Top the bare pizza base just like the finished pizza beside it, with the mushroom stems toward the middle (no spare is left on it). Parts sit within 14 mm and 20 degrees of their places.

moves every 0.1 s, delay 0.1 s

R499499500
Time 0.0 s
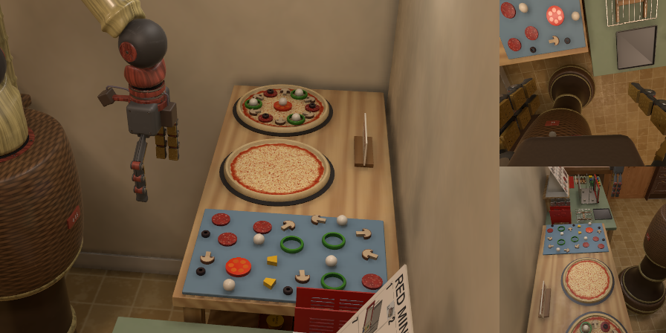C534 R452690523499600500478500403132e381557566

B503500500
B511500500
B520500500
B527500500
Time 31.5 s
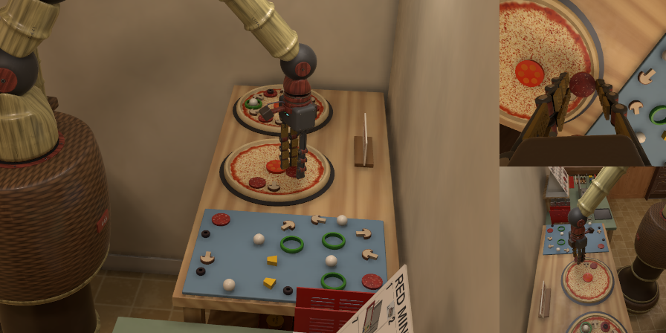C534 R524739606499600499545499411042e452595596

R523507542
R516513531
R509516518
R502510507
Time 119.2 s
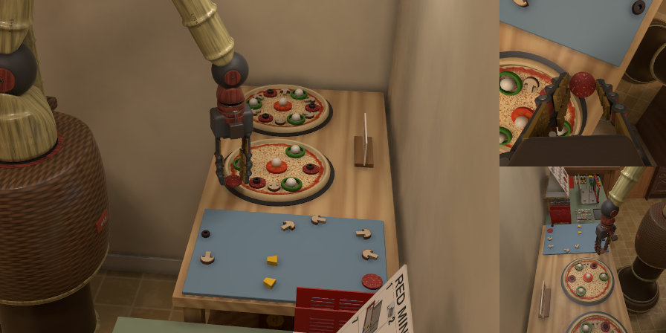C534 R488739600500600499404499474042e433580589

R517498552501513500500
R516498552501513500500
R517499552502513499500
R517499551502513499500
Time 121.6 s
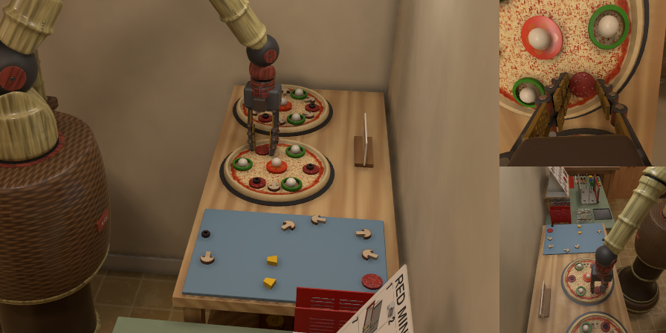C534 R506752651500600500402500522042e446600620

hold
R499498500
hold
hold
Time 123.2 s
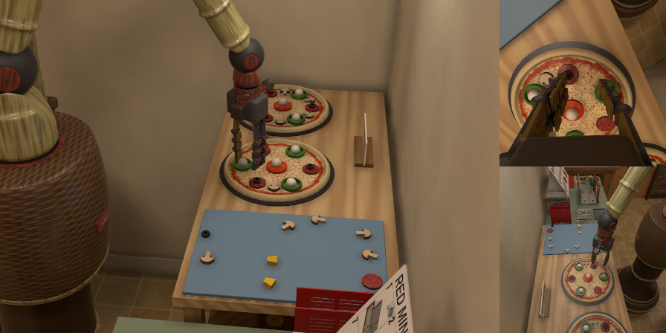C534 R495739615500600501422499562049e437583600

R483498446499519500500
R483499446499519500500
R484499446499520500500
R484499446499520500500
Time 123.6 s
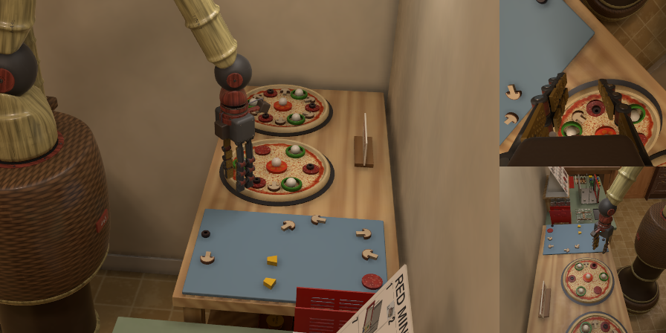C534 R488739593500600501442500582049e434580588

R483499446499519501500
R483499446499519501500
R484498446499519500500
R483499445499519500500
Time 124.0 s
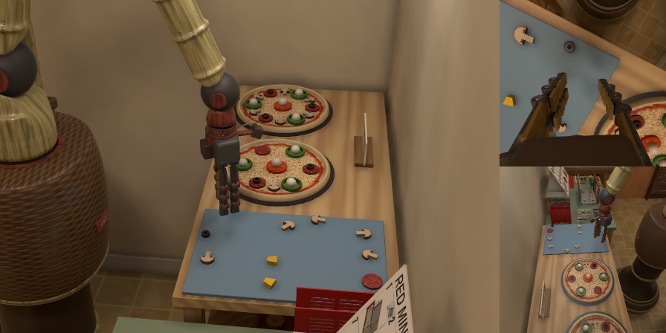C534 R482739573500600501464499593049e431578576

R483501446499519500500
R485508448499519500500
R486515454499519500500
R490521468499518500500
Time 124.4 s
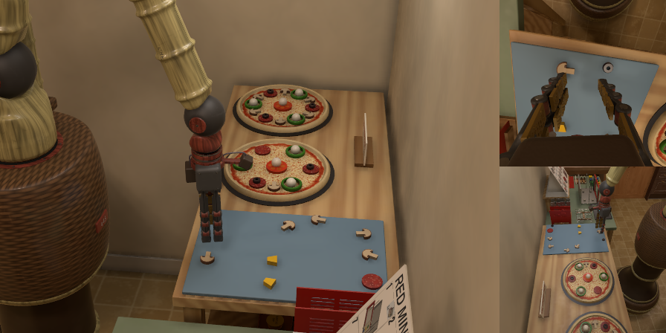C534 R475741549500600501495499600049e429578563

R495522483499515500500
R498514494499508500500
hold
R499498500499500500500
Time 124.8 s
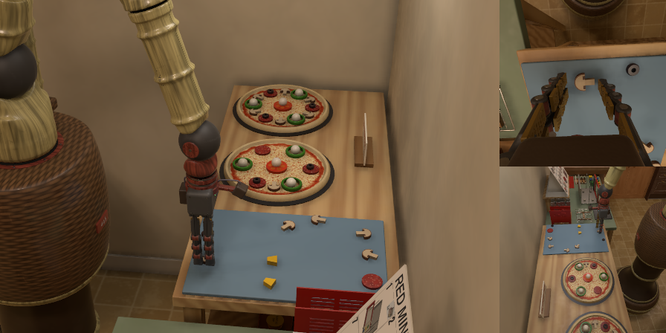C534 R473749542500600501512499599049e432584556

hold
R499499500
hold
R500499500
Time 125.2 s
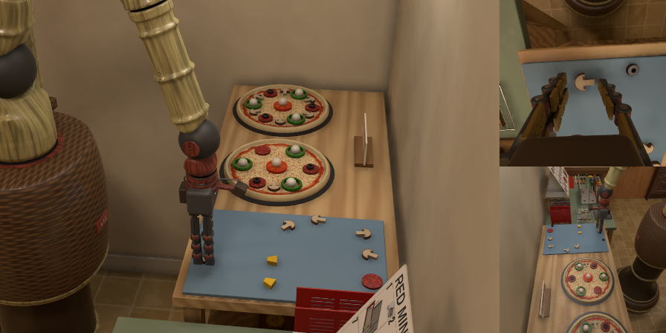C534 R473749542500600500512500599049e432584557

hold
R500499501
hold
hold
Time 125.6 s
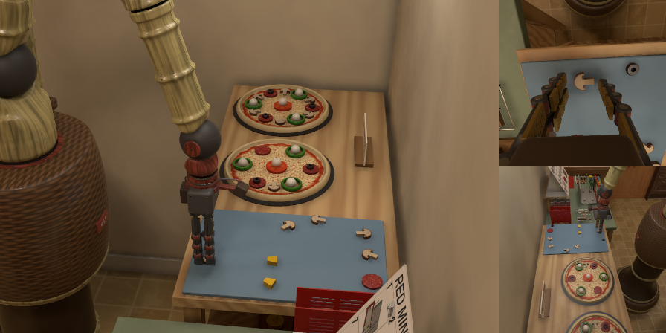C534 R473749542500600500512500599049e433584557

hold
R498501500500500500495
R497504501500499500500
R497507502
R498507501
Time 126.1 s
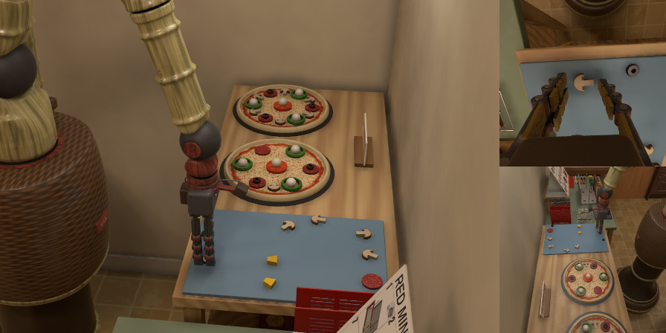C534 R473750542500600500512500599049e433585557

hold
hold
hold
hold
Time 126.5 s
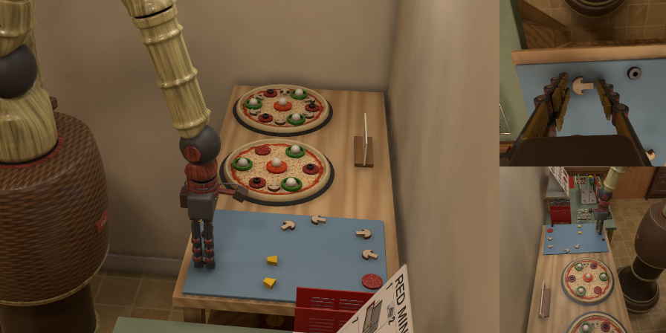C534 R473752543500600500511500599044e435586556

hold
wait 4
R498499499
hold
hold
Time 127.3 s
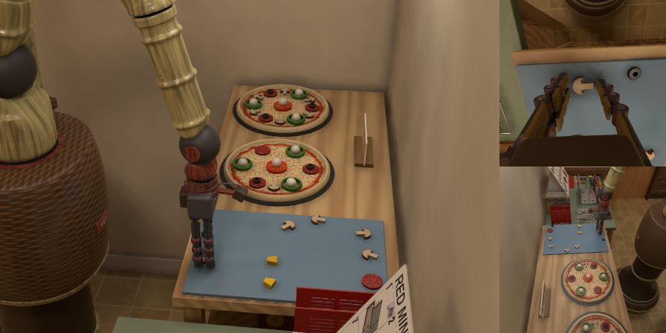C534 R473752543500600500511500599044e434586556

R499498500
R499498500500500500489
hold
hold
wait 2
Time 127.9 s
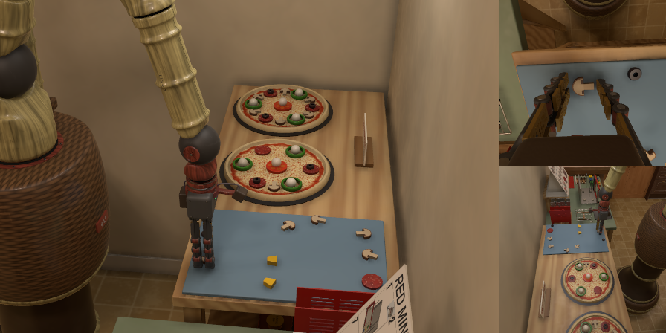C534 R472752543500600500511500599044e434586556

hold
R499497500
R499489500
R500479502500499500500
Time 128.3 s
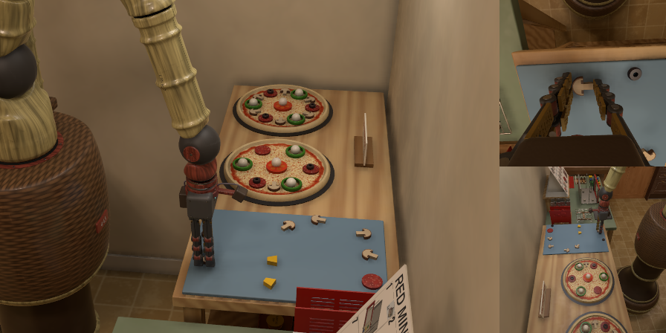C534 R473752543500600500511500599034e434586556

R508470511500495499500
R517468523500491500500
R527476535500487500500
R533488542500485500500
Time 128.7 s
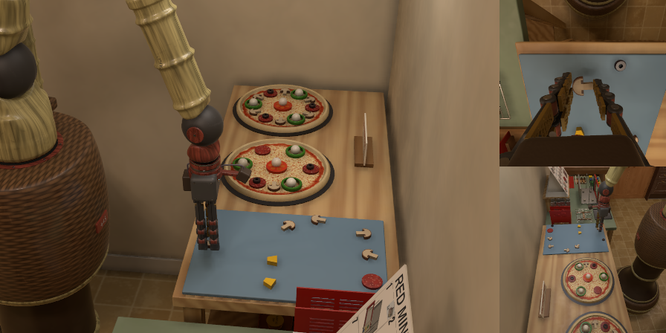C534 R475743546501600500507500600033e429579562

R535496546500483500500
R536498546501483500500
R535499545501483500500
R535499545501483500500
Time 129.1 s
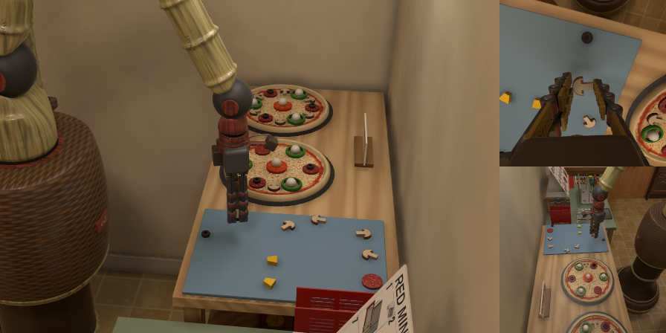C534 R491739566500600499481501598034e435580572

R535499545501482500500
R535499545501482499500
R535499545501483499500
R535499545501483499500
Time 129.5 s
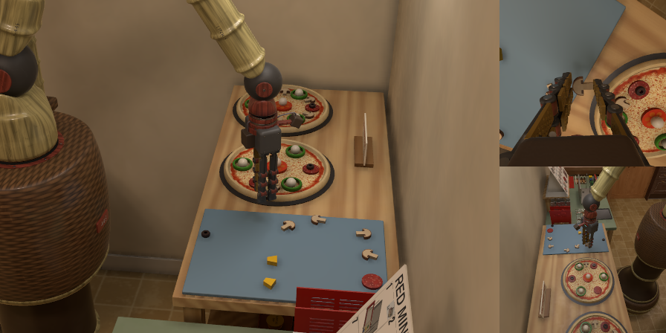C534 R506739585500600499457501590034e443585583

R536499545501483499500
R535500544501483500500
R534503543501483500500
R531507540501483499500
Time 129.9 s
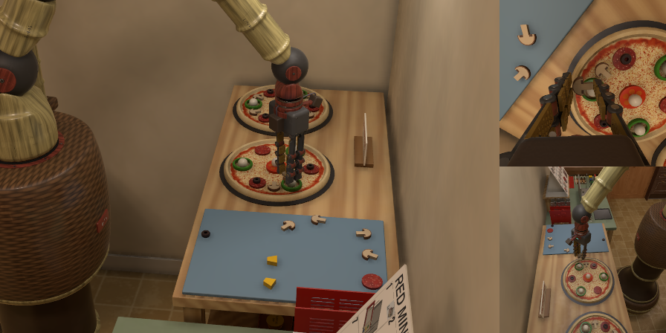C534 R519739602500600499439500579034e450593593

R522513530501485499500
R513516517501488499500
R504511506501493499500
R500503500501497499500
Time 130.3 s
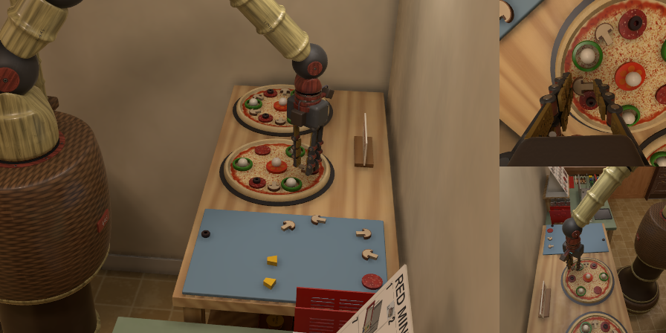C534 R532744617499600499421500561034e457602600

hold
hold
hold
hold
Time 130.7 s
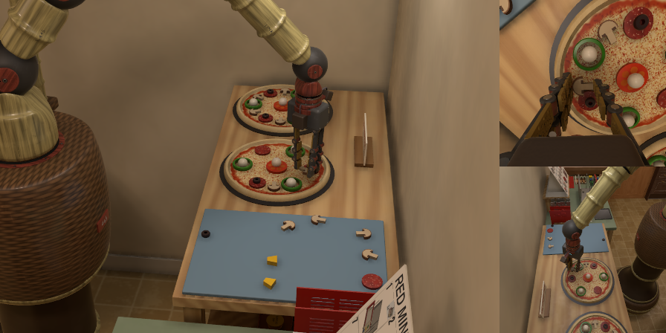C534 R532746618500600500419500559034e457603600

R499506500
R499513499500499500500
R499515499
R500509499
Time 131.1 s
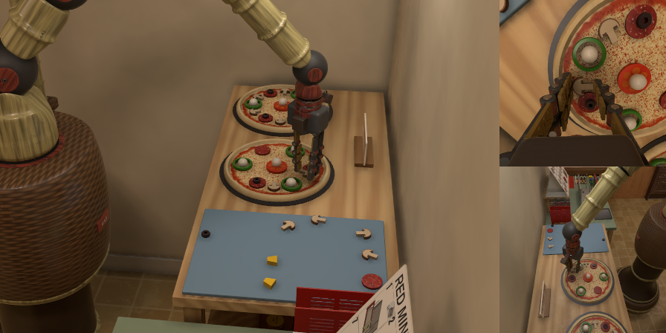C534 R532749618500600500419500559033e459605601

hold
hold
R498498499
hold
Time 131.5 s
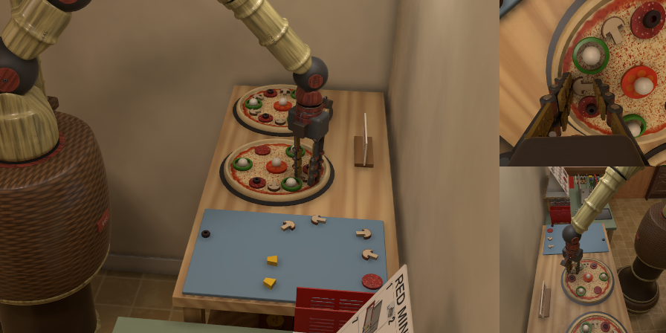C534 R532752618500600500419500558034e460607601

R499499499500500499506
hold
hold
hold
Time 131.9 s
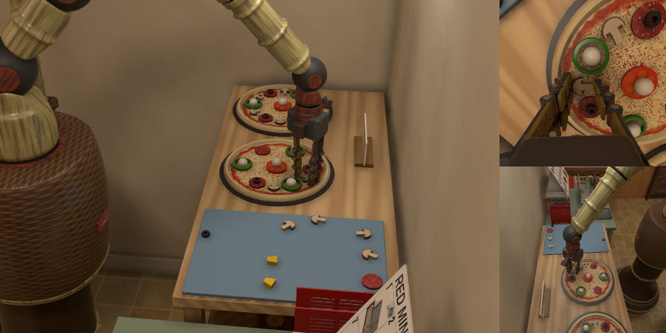C534 R532752618500600500419500558034e460607601

hold
hold
R499496500
R498486500
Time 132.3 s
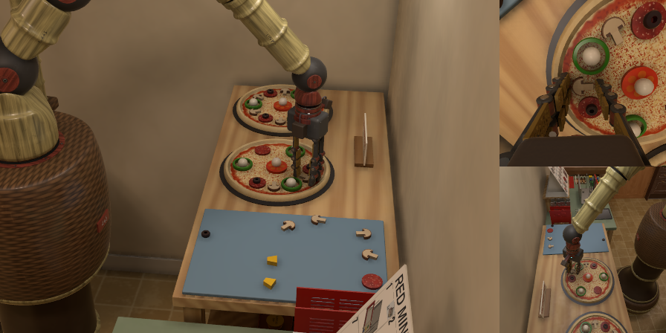C534 R532752618500600500419500558040e460607601

R499475497500499500500
R506469487500497500500
R512471474500494500500
R519481462500491501500
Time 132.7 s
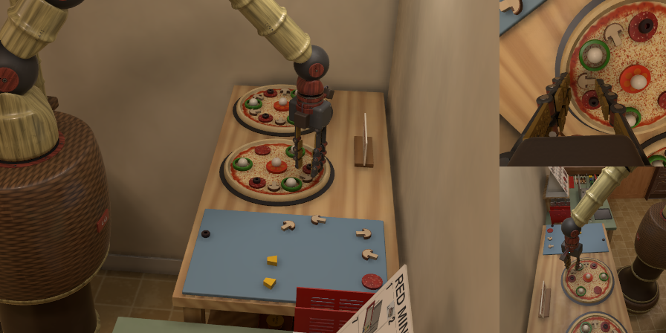C534 R534742614500600500417500556040e457602599

R523489456500488500500
R524496454500487500500
R523498455500488500500
R523498455499488500500
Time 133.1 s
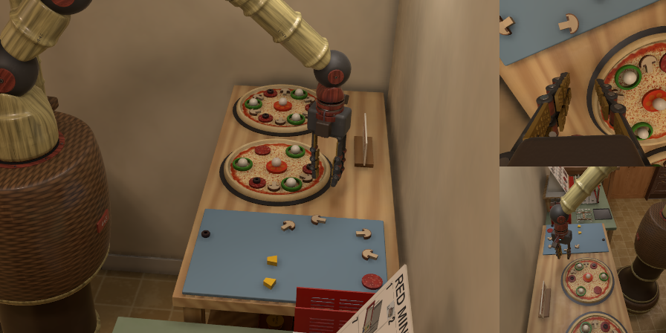C534 R544739596500600501409499541040e461603590

R522498454499487499500
R523499453499487499500
R522501454500488499500
R521508457500488500500
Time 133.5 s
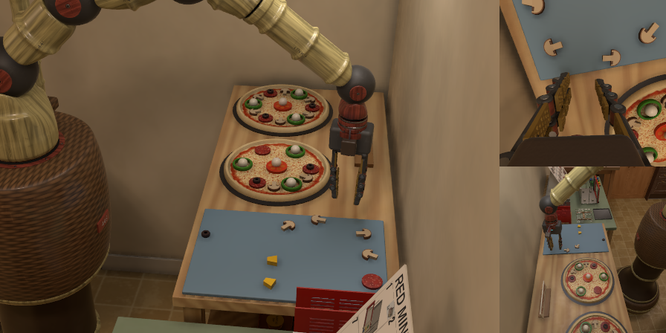C534 R554739577500600500403499523040e466609580

R519515462499488500500
R513521474499489499500
R506520487500491499500
R500511496500495499500
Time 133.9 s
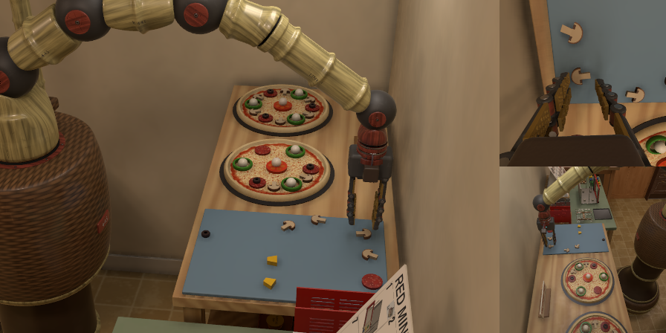C534 R562746564499600501400499509040e471621571

R498502499499498499500
hold
hold
R499502498500499500504
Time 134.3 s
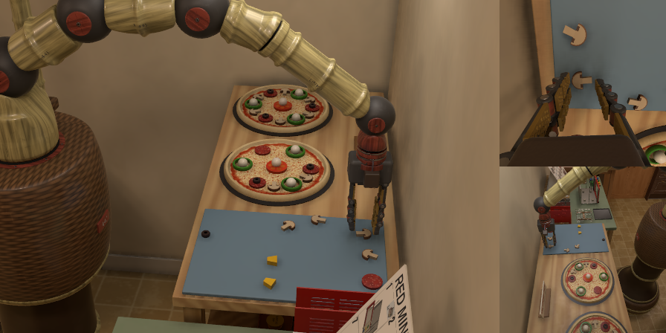C534 R562749563500600500400500504040e472623571

R500505496500497500500
R499507497
R499506499
R498504500
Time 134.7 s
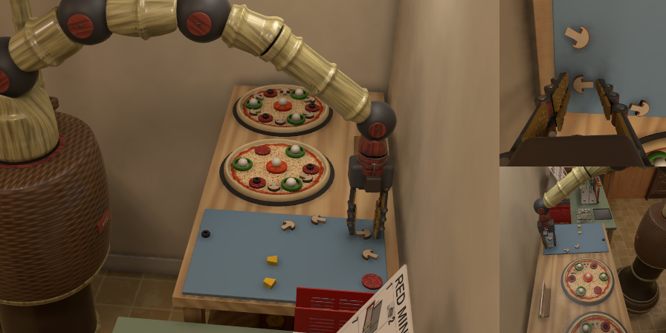C534 R562752562499600500400499501044e473625571

hold
hold
R498497499
hold
hold
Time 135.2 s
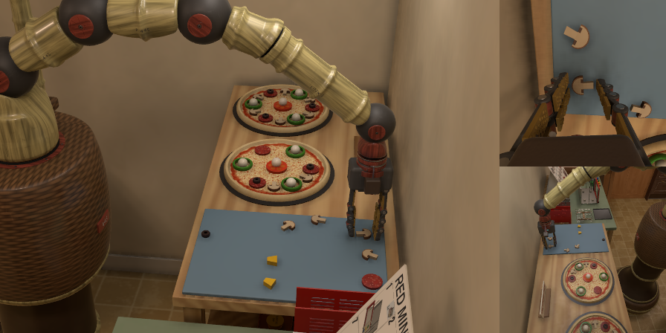C534 R562753563499600500400499501044e473626571

hold
R498498500500500499490
hold
hold
hold
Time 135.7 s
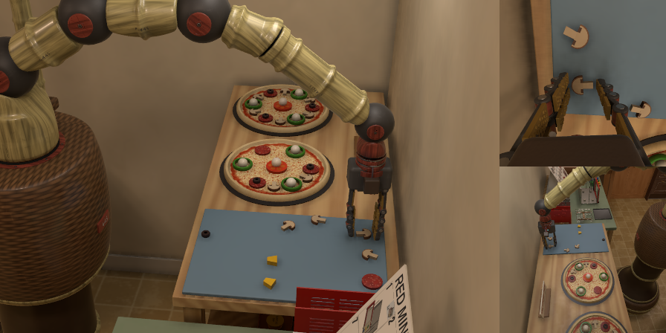C534 R562752563500600500400500501043e473625571

R499499499
hold
R499493499
R499484499
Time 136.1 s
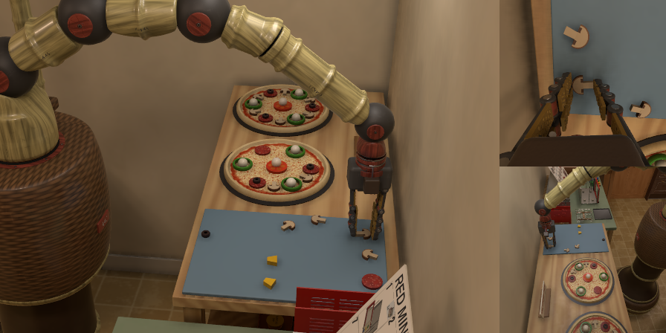C534 R562752563500600500400500501034e473625571

R496473506500499500500
R491467519500497500500
R486470534500495500500
R482481546500493501500
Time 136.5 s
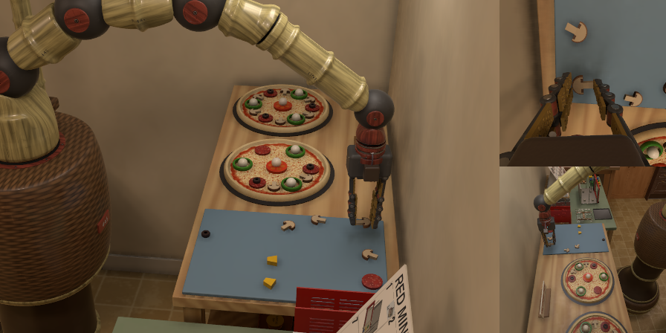C534 R561744566500600500400500499034e470618573

R480492552500492501500
R481497553501492500500
R481499552501493500500
R480498552501493500500
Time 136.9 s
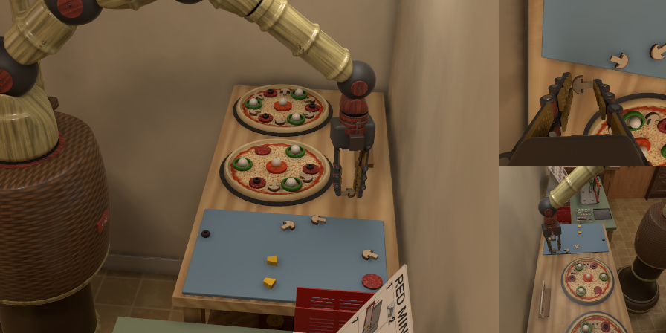C534 R554739584500600499401500490034e466610584

R479498553500492501500
R479498553500492501500
R480498553501492500500
R481497552501492500500
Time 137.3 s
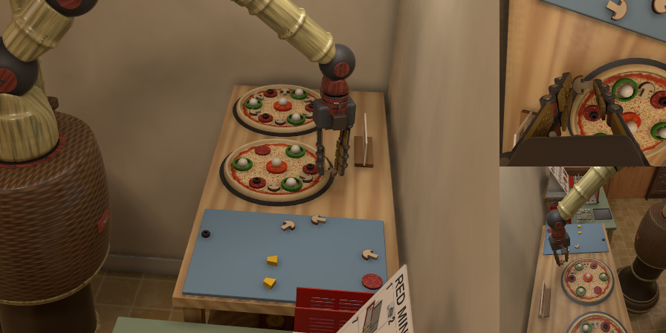C534 R545739609500600499403500477034e462606596

R480501551501493500500
R481505550501493500500
R483510541501493500500
R488515528501493500500
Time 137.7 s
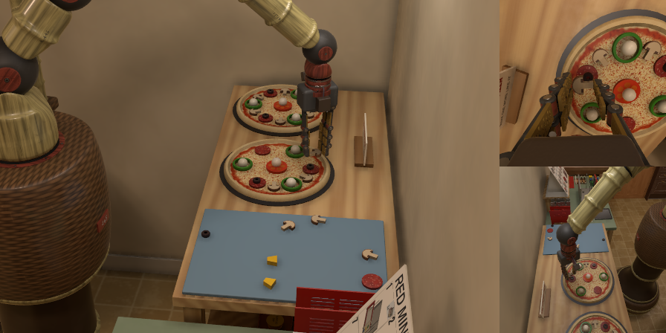C534 R538740632500600500406500467034e458605607

R494514513501495500500
R498506504
hold
R498497499500500500500
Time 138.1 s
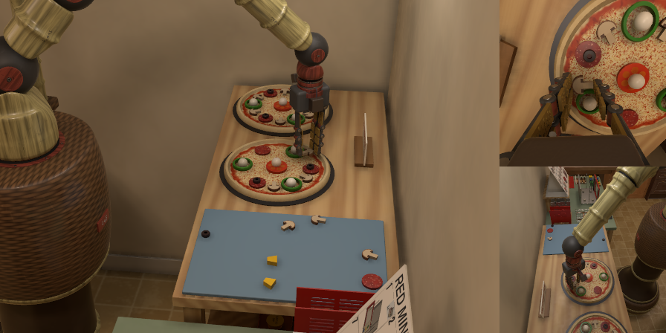C534 R535746640500600500408500460034e458608612

R498498499
hold
hold
R499506499
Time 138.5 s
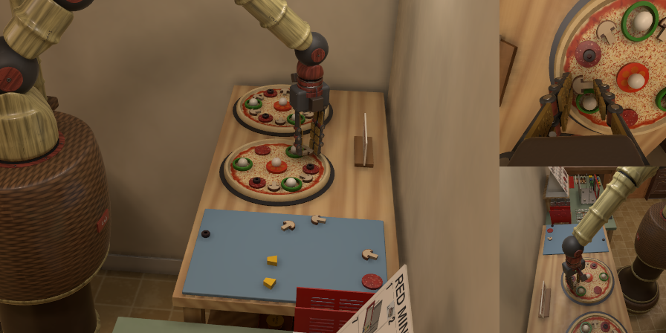C534 R535746640500600500408500460034e458608612

R499513498500501500500
R499515498
R499509499
hold
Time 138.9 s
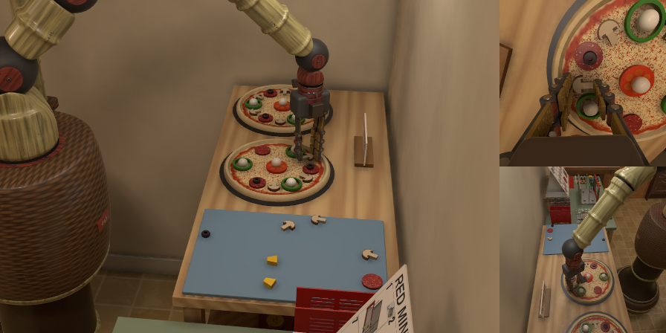C534 R535751639499600500408499461034e460612612

R498499500
hold
hold
hold
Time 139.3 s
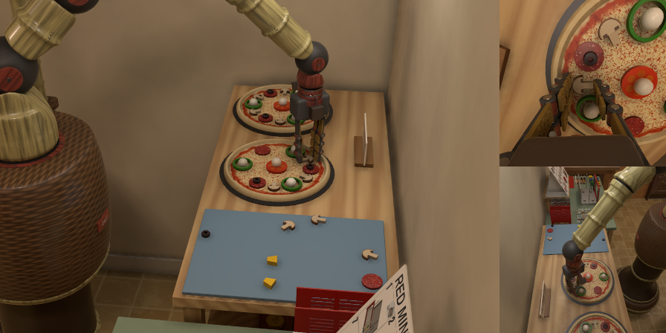C534 R535752640500600500408500461034e460612613

R499498499501500500506
hold
hold
hold
